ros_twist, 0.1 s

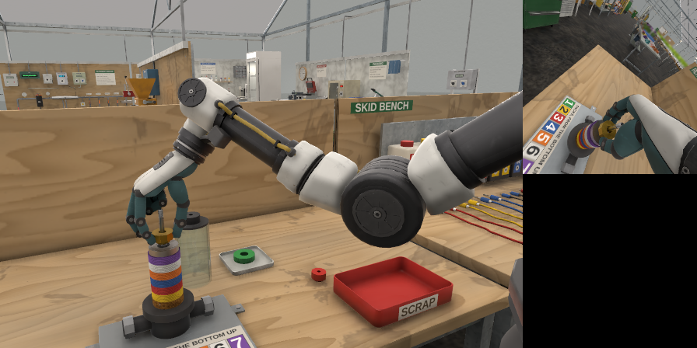R 617 -211 171, 0 -1 -100, 70 71 -1, 27, tips 15 25 124, 25 66 126, 6 69 125, -10 43 56, -22 42 51. Base. Camera 227 232 413, 41 -88 -24, -91 -41 -1

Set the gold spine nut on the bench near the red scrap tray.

twist: {linear: {x: 0.000, y: 0.000, z: 0.000}, angular: {x: -0.01, y: -0.01, z: 0.78}}
gripper: {position: 0.012}
thumb: {thumb_x: 0.000, thumb_y: 0.000, thumb_z: 0.000}
index: {index_x: 0.000, index_y: 0.000, index_z: 0.000}
middle: {middle_x: 0.000, middle_y: 0.000, middle_z: 0.000}
ring: {ring_x: 0.000, ring_y: 0.000, ring_z: 0.000}
little: {little_x: 0.000, little_y: 0.000, little_z: 0.000}
cmd_vel: {linear: {x: 0.000, y: 0.000}, angular: {z: 0.00}}
